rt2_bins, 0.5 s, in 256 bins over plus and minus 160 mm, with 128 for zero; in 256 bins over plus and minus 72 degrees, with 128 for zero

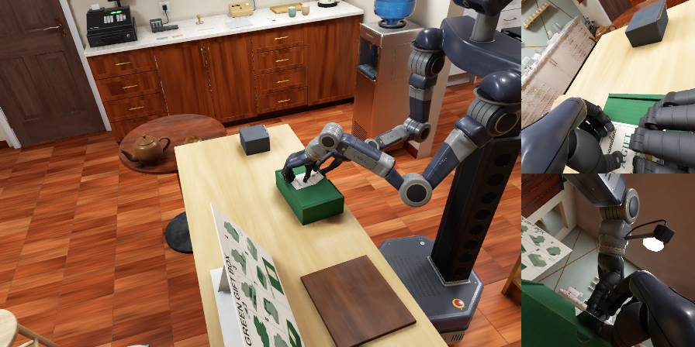R 539 25 103, 83 30 -47, 44 17 88, 18, tips 15 27 125, 20 60 125, 4 59 125, -13 57 122, -27 60 109. L 609 40 89, 1 -1 -100, -86 51 -1, 30, tips 16 -24 124, 21 -69 125, 4 -68 125, -12 -70 122, -27 -72 109. Base. Camera 789 1099 914, -3 -80 -60, -99 10 -7

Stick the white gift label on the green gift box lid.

0 77 109 141 128 128 128 204 128 128 127 128 128 128 128 129 128 128 129 128 128 131 128 128 128 128 128 128 128 174 127 128 128 127 127 128 127 127 129 128 128 128 128 128 128 128 128 128
